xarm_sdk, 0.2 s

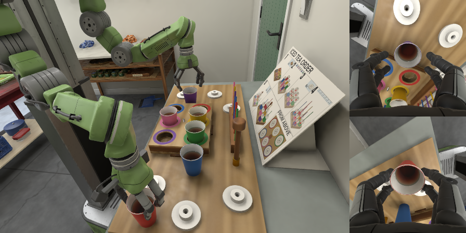R 487 -332 88, 0 0 -100, -97 25 0, 54, tips 19 -35 147, 18 35 146, -18 32 146, -18 -33 146. L 428 255 128, 0 0 -100, 82 58 0, 80, tips 19 47 146, 18 -49 147, -18 -49 146, -18 49 146. Base. Camera 718 -547 524, -37 75 -55, 92 36 -12
right.set_servo_cartesian([486.6, -332.3, 87.9, -179.9, 0.1, -104.7])
right.set_gripper_position(366)
right.move_thumb(18.8, -35.4, 146.5)
right.move_index(18.4, 34.9, 146.4)
right.move_middle(-18.4, 31.7, 146.4)
right.move_ring(-18.4, -32.8, 146.4)
left.set_servo_cartesian([427.8, 255.4, 127.9, 179.9, 0.1, 125.1])
left.set_gripper_position(541)
left.move_thumb(18.9, 47.2, 146.4)
left.move_index(18.4, -49.0, 146.6)
left.move_middle(-18.4, -48.9, 146.4)
left.move_ring(-18.4, 48.9, 146.4)
base.move(0.0, 0.0, 0.0)

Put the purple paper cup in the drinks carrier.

right.set_servo_cartesian([486.5, -332.1, 88.4, -179.9, 0.1, -104.7])
right.set_gripper_position(268)
right.move_thumb(18.6, -25.3, 144.7)
right.move_index(18.4, 19.6, 143.5)
right.move_middle(-18.4, 17.5, 143.5)
right.move_ring(-18.4, -18.0, 143.5)
left.set_servo_cartesian([426.7, 256.6, 110.3, 179.9, 0.1, 125.2])
left.set_gripper_position(486)
left.move_thumb(18.9, 43.8, 146.4)
left.move_index(18.4, -44.0, 146.6)
left.move_middle(-18.4, -43.9, 146.4)
left.move_ring(-18.4, 43.9, 146.4)
base.move(0.1, -0.2, 0.0)
